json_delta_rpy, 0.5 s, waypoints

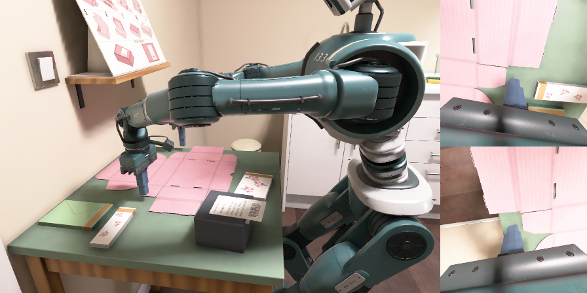R 589 -198 815, 0 -1 -100, -15 99 -1, 0. L 566 169 815, -1 1 -100, 3 100 1, 0. Base. Camera 186 785 1217, 23 -90 -37, -97 -24 -2

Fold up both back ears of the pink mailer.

{"right": {"position": {"x": 1.7, "y": 6.8, "z": -24.1}, "rotation": {"roll": 0.0, "pitch": 0.0, "yaw": -0.1}}, "left": {"position": {"x": 0.9, "y": -6.4, "z": -23.7}}, "base": {"forward": 0.2, "left": -0.1, "turn_left": 0.0}}
